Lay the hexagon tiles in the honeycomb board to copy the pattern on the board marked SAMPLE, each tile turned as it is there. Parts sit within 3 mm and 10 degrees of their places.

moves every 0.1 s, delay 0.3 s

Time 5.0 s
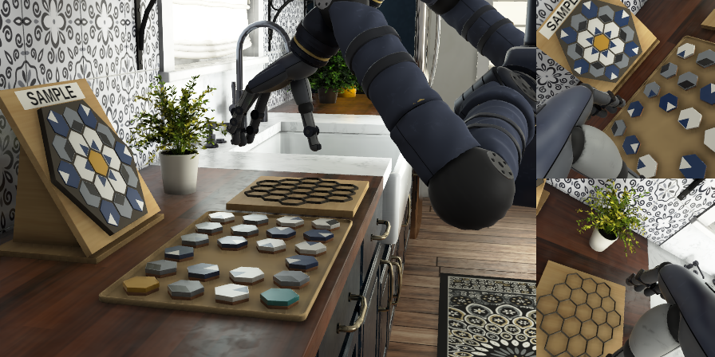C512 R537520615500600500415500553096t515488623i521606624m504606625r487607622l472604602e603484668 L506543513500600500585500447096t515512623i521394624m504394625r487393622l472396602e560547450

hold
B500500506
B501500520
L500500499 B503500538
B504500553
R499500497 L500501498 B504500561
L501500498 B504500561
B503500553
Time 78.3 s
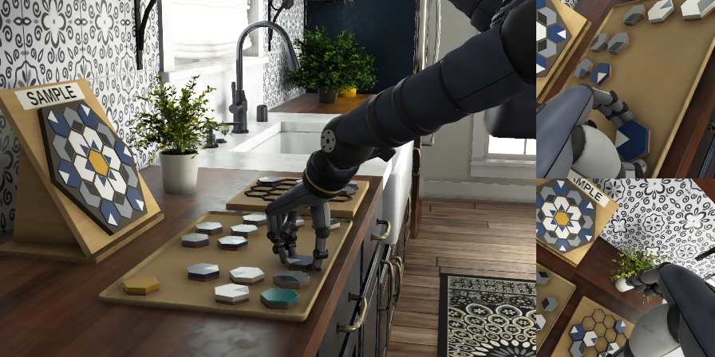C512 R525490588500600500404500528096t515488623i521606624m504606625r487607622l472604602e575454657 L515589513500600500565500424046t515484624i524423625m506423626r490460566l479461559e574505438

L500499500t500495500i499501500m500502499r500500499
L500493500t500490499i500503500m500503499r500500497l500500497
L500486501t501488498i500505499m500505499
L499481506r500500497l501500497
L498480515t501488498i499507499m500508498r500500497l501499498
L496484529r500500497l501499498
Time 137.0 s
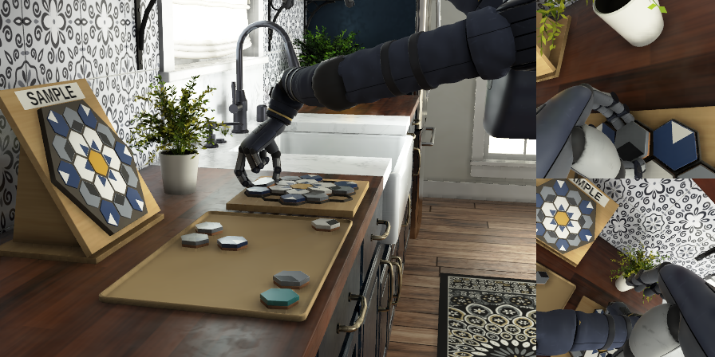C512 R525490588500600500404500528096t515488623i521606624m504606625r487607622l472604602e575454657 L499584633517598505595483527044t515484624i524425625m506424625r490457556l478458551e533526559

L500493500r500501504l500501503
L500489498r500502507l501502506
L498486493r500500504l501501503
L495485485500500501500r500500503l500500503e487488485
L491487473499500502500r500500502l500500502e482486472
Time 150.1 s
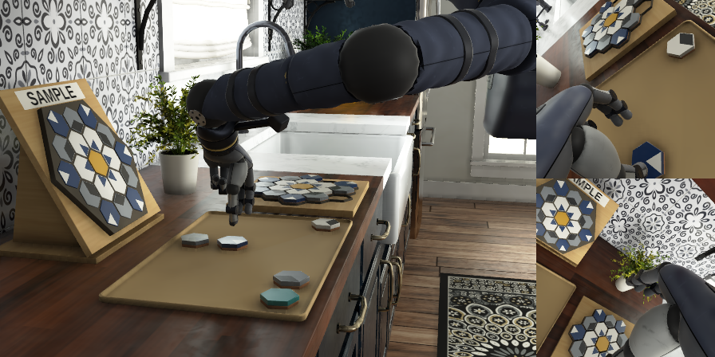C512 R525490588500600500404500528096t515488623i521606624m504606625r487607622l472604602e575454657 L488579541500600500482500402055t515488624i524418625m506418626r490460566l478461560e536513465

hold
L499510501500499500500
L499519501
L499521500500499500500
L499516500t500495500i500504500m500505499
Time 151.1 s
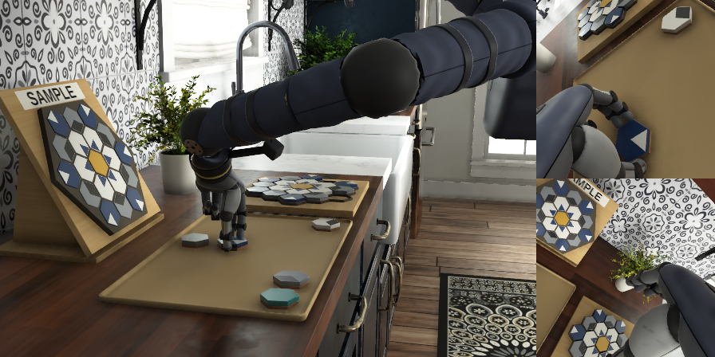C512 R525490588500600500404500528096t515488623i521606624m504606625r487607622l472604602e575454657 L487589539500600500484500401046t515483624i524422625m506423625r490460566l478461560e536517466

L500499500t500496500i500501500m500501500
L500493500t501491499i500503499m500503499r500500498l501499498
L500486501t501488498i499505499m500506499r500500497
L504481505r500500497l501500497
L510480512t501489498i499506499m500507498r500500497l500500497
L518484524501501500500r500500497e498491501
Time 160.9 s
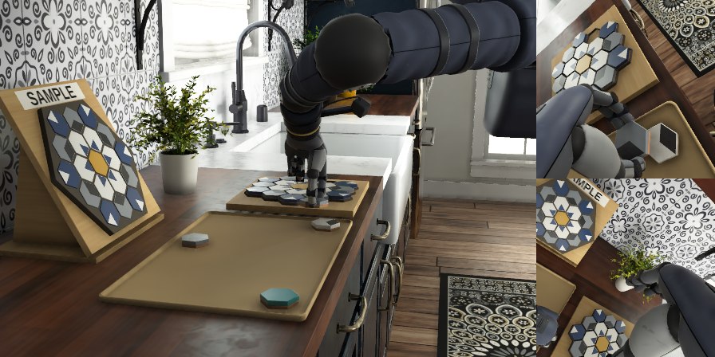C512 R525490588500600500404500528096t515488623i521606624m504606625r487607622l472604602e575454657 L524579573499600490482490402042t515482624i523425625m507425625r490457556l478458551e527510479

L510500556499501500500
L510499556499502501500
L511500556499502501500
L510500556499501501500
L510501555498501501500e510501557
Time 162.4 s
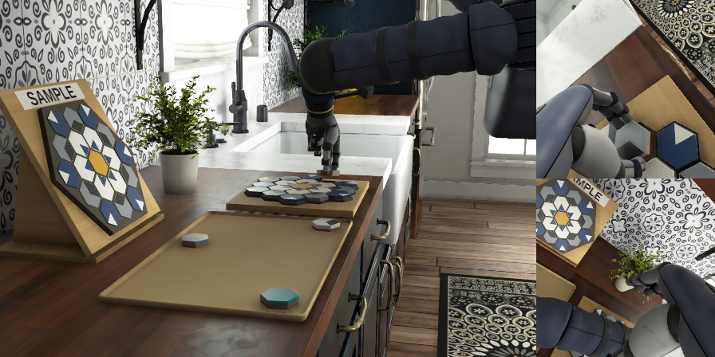C512 R525490588500600500404500528096t515488623i521606624m504606625r487607622l472604602e575454657 L536580644496598483476483405042t515482624i523425625m507425625r490457556l478458551e527518551

L500508500e503512501
L500509500e503513500
L500508500t501491499i500504500m499505499e503512500
L500505500t500497500i500501500m500502500
Lt500501500i500499500m500499500
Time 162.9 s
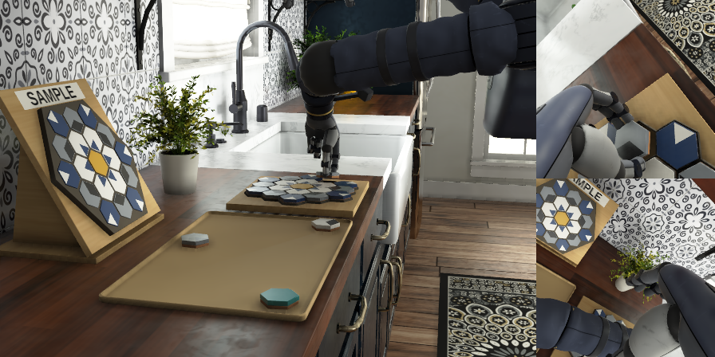C512 R525490588500600500404500528096t515488623i521606624m504606625r487607622l472604602e575454657 L536582644496598483476483405042t515482624i523425625m507425625r490457556l478458551e527520551

L500502500t500502500i500498500m500498500
L500501500t500503500i500497500m500497500
L500499500t500504500i500496500m500496500
L500497500t500505500i500496500m500495500r500501502l500501501
L500491500t500503500r500502506l501502505
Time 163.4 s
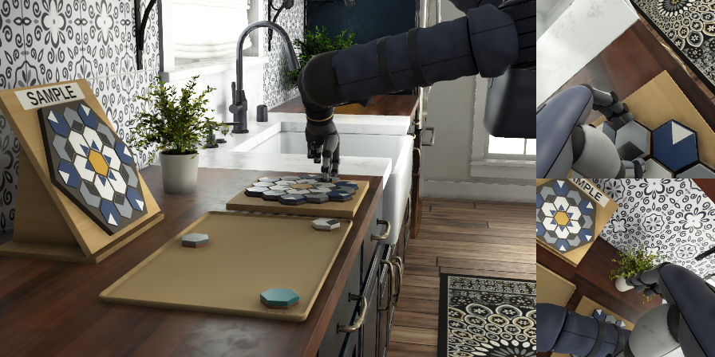C512 R525490588500600500404500528096t515488623i521606624m504606625r487607622l472604602e575454657 L536585644496599483476483405046t515484625i524423625m506423626r490457556l478458551e528524551

L500486499t500503500i500497500m500497500r500500505l500501504
L498485495500498500500t500509500i500490500m500491500r500501503l500501503
L496485490501496500500r500500502l500500502
L491478482502492499500
L486471473502488499500r500500502l501500502
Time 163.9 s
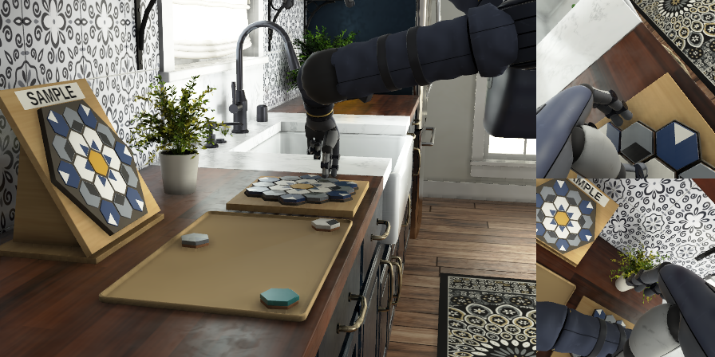C512 R525490588500600500404500528096t515488623i521606624m504606625r487607622l472604602e575454657 L536581644496599483476483404056t515489625i524418625m507418626r490459561l478460555e528522551

L483467467502485500500r500500502
L483466465503484500500r500500502l500500502e486478459
L483468465503484499500
L484471465503485499500r500501501
L483475465503485500500
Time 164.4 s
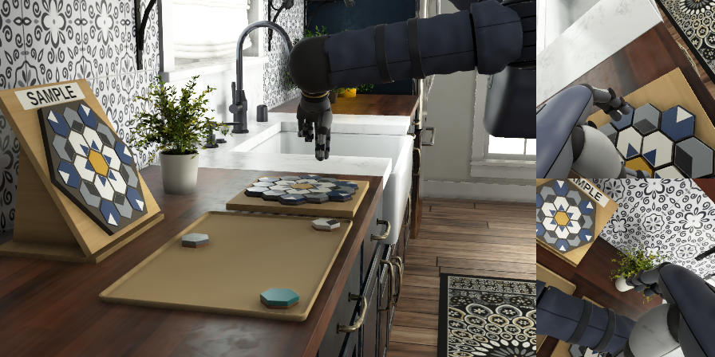C512 R525490588500600500404500528096t515488623i521606624m504606625r487607622l472604602e575454657 L530568633499599486493486401073t515497625i524409625m507410626r490459564l479461558e521516537

L483478465502484501500l501501501
L483481464502484501500
L484483465503484500500
L483486465503484500500e504491463
L483489465502485501500
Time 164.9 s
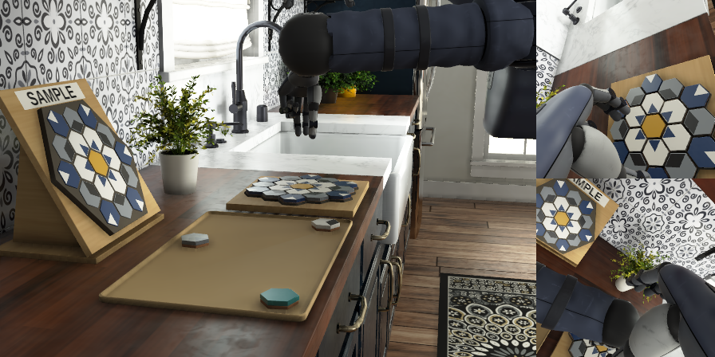C512 R525490588500600500404500528096t515488623i521606624m504606625r487607622l472604602e575454657 L521552613501600493525493404073t515497625i524409625m507410626r490460566l479461560e518507510

L484493467502486501500
L486495471502487501500
L490498479501490501500
L494499487500494501500
L497500494
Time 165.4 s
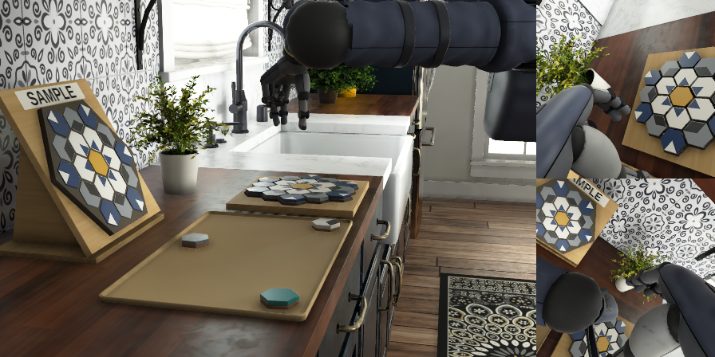C512 R525490588500600500404500528096t515488623i521606624m504606625r487607622l472604602e575454657 L512546594501600499552499414073t515497625i524409625m507410626r490460566l479461560e521504492

L499500499500499500500
hold
hold
hold
hold
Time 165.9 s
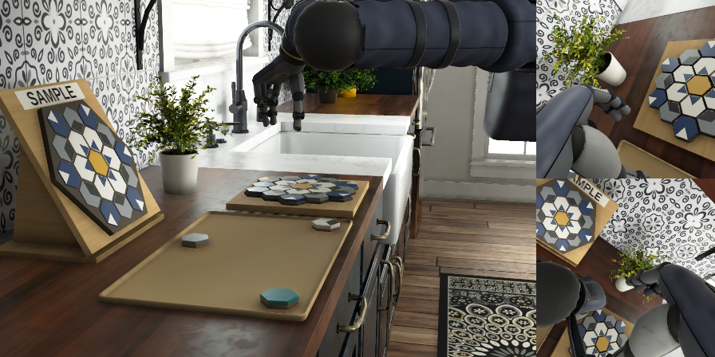C512 R525490588500600500404500528096t515488623i521606624m504606625r487607622l472604602e575454657 L509546589500600500558500419073t515497625i524409625m507410626r490460566l479461560e522504488

hold
hold
hold
hold
hold
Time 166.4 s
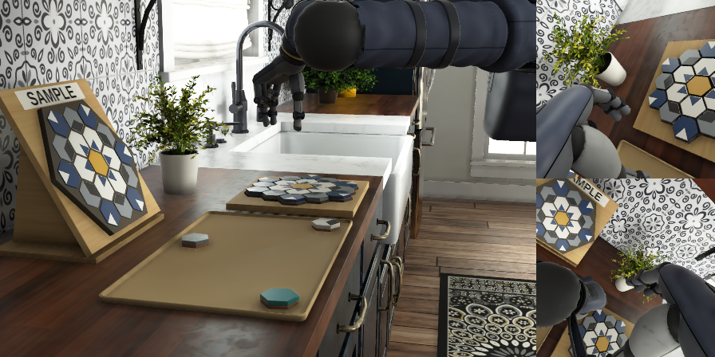C512 R525490588500600500404500528096t515488623i521606624m504606625r487607622l472604602e575454657 L509546589500600500558500419073t515497625i524409625m507410626r490460566l479461560e522504489

hold
hold
hold
hold
hold
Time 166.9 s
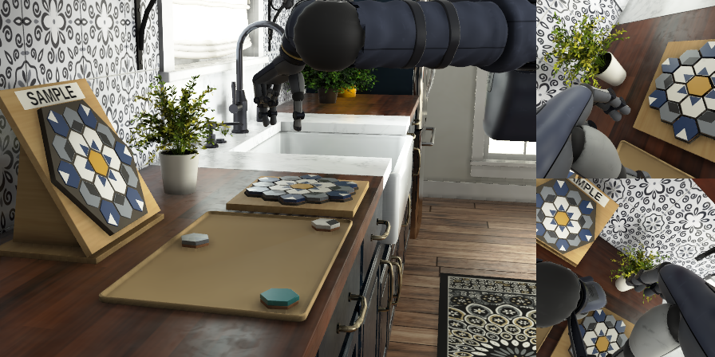C512 R525490588500600500404500528096t515488623i521606624m504606625r487607622l472604602e575454657 L509546589500600500558500419073t515497625i524409625m507410626r490460566l479461560e522504489

done
